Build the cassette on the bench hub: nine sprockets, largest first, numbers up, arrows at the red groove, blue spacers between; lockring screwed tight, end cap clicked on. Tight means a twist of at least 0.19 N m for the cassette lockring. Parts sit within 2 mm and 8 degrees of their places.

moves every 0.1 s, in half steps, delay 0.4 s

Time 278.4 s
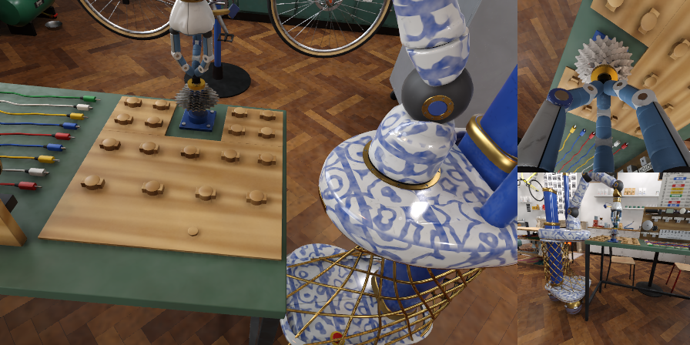C545 R474601426500600500496500400000t500492648i507504648m493504648e543508396

R502510500m507496496
R500512500
R500512500
R500514500
Rt500507496i490495494m510495494
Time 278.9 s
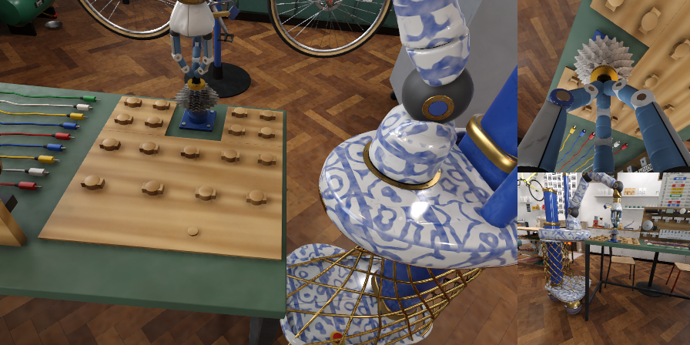C545 R474602426500600500496500400000t500492647i506503648m494503648e542508396

R500514502i490495495m510495495
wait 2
R500506502t500505498i492496496m508496496
R500498502t500497499i501501498m499501498
R500496502t500488499i510507499m490507499
R502494500t500486499i513509499m486508499
Rt500489500
R500500500
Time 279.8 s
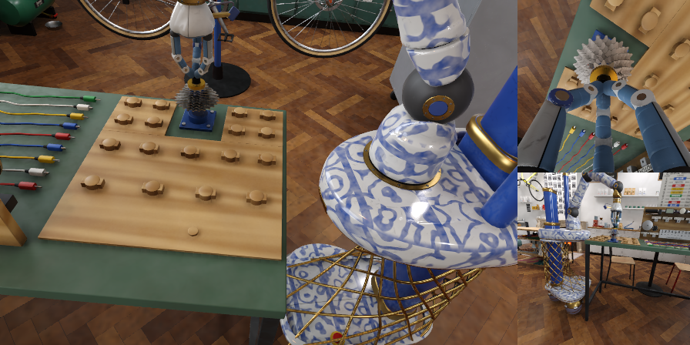C545 R474602426500600500496500400000t500492647i506503647m494503647e542508396

R500506500
R500512500
R500516500
R500518500
R500512500
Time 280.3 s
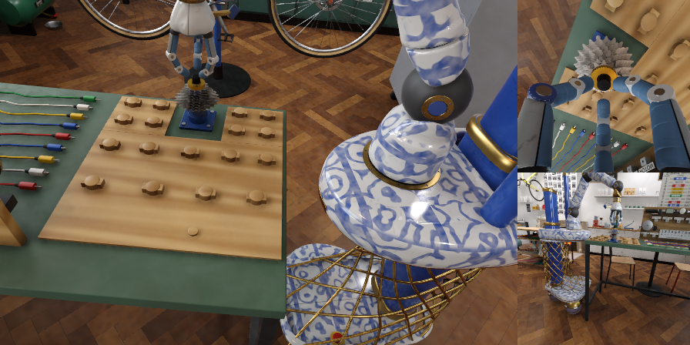C545 R474601426500600500496500400028t500477646i519511646m481511646e543508396

hold
hold
R500500500t500502500i499499500m502499500
Rt500508500i494496500m507497500
Rt500509500i493495500m508496500
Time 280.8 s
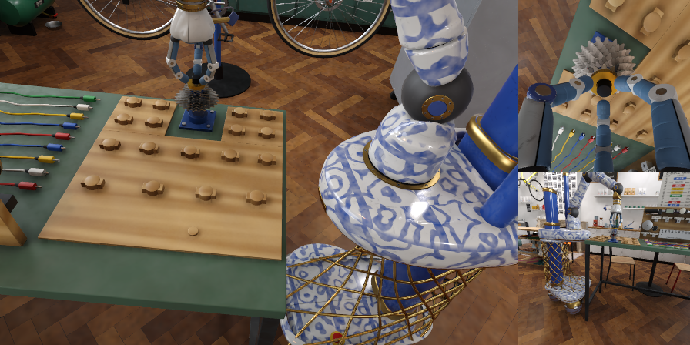C545 R474605426500600500496500400030t500477646i520512646m480511646e541509396

Rt500503499i496497498m505498498
Rt500499500i500499500m501499500
Rt500499500i501500500m503498500
Rt500503499i496498499m502498499
Rt500507498i492496497m507496497
Ri492496496
R500498500m506497497
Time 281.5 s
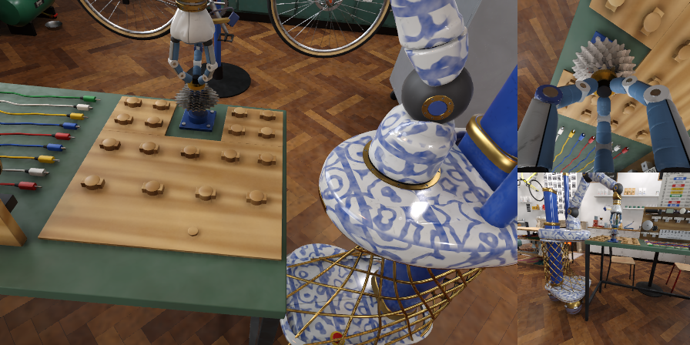C545 R474605426500600500496500400018t500483646i516509646m487508646e541509396

R500496500
hold
R500496500
Rt500506497i492495496m507496496
R500496500i491495496m508495496
Rt500507496i490494495m509495495
hold
R500500500
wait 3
Rt500506497i491495495m507496496
R500496500t500502499i496498498m503498498
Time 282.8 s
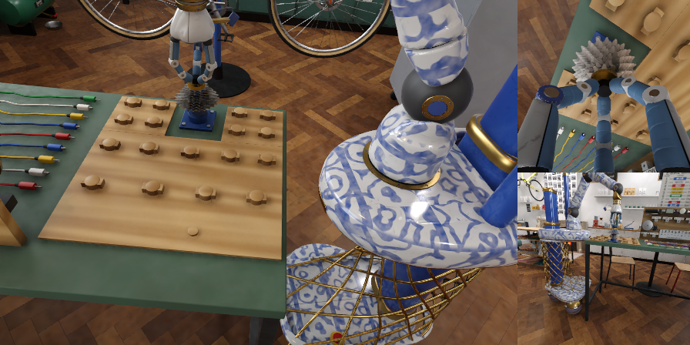C545 R474605426500600500496500400014t500485646i514508646m488507646e541509396

Rt500499500i501500500m499500500
Rt500499500i501501500m499501500
Rt500498500i501501500m499501500
Rt500498500i502501500m498501500
Rt500496500i504502500m496502500
Rt500490500i508505500m490506500
Rt500489500i509505500m489506500
Rm491505501
hold
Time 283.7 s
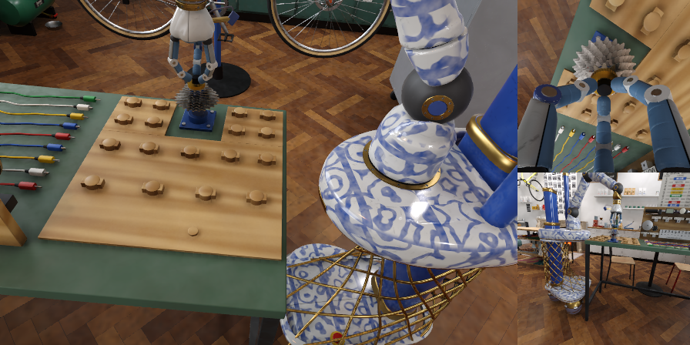C545 R474605426500600500496500400019t500482646i516509646m486508646e542509396

hold
R502498500
R502482500t500499501
R502462500
R506438498
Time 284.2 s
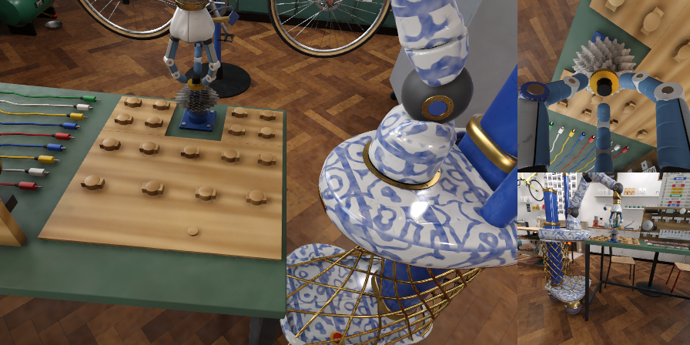C545 R474605426500600500496500400043t500470646i526515647m474515647e542509396

R514420494
R532418488
R546428482
R548450482
R540470484
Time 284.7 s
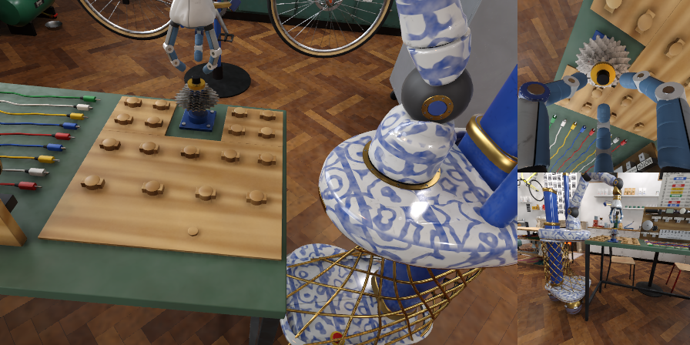C545 R475595426500600500496500400045t500469647i526515647m474515647e545507396

R524486490
hold
hold
hold
hold
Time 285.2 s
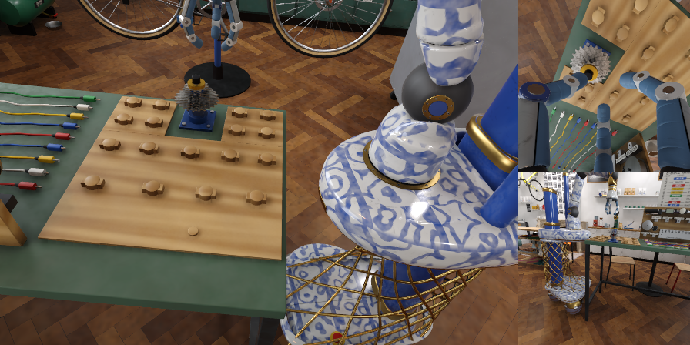C545 R485581422499600500496500400045t500469647i526515647m474515647e558500391

hold
hold
hold
hold
hold
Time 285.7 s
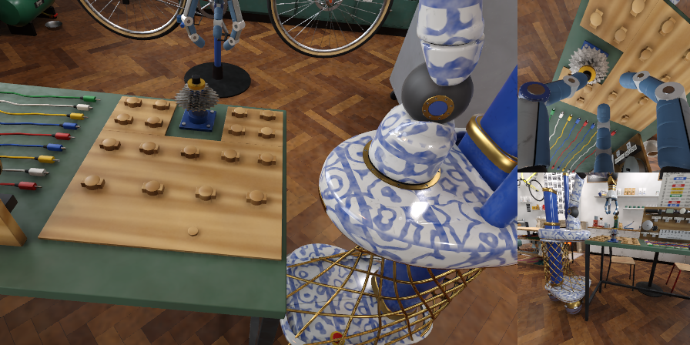C545 R485581422500600500496500400045t500469647i526515647m474515647e559500391

hold
hold
hold
hold
hold
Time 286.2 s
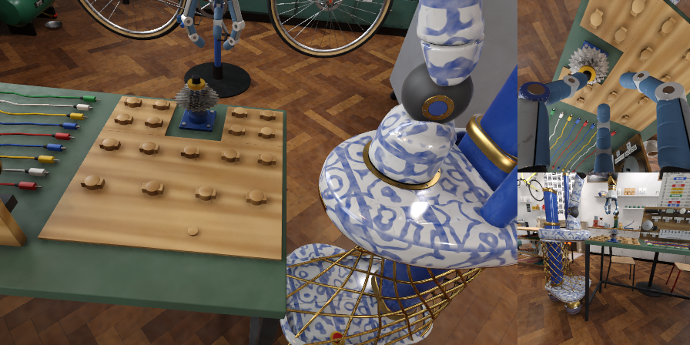C545 R485581422500600500496500400045t500469647i526515647m474515647e559500391

done
